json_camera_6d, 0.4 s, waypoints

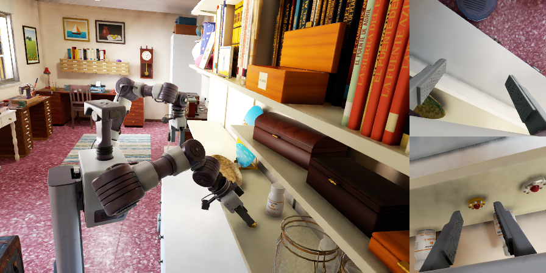R 141 265 898, 60 71 36, -22 -29 93, 52. L -141 33 1394, -7 96 29, -46 -28 84, 104. Camera 532, 6 -96 -29
{"right": {"position": [0.141, 0.265, 0.898], "rotation": [-0.772, 0.635, 0.022, -0.215, -0.293, 0.931], "gripper": 0.052}, "left": {"position": [-0.141, 0.033, 1.394], "rotation": [-0.885, 0.076, -0.460, -0.462, -0.284, 0.840], "gripper": 0.104}}

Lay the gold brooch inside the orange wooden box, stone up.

{"right": {"position": [0.141, 0.265, 0.898], "rotation": [-0.774, 0.633, 0.017, -0.218, -0.290, 0.932], "gripper": 0.052}, "left": {"position": [-0.141, 0.033, 1.393], "rotation": [-0.885, 0.078, -0.459, -0.461, -0.284, 0.841], "gripper": 0.104}}
